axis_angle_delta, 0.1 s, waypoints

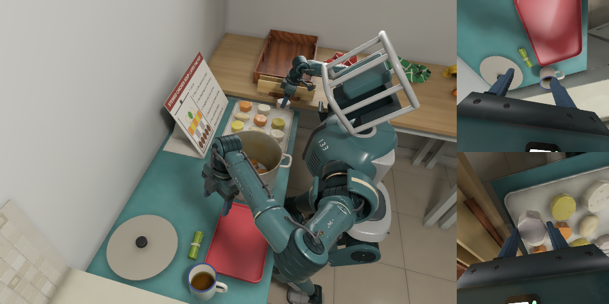R 276 -428 98, 18 -1 -98, 1 100 -1, 54. L 396 300 236, 10 15 -98, -81 58 1, 74. Base. Camera 252 782 985, 16 -67 -73, -97 -26 3

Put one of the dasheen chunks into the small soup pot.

right position: 1.1 3.6 7.0; rotation: 0.47 0.10 0.87 0.9; gripper: 4.9
left position: 0.1 0.0 0.0; rotation: -0.63 -0.77 -0.03 0.1
base: 0.0 0.0 0.0
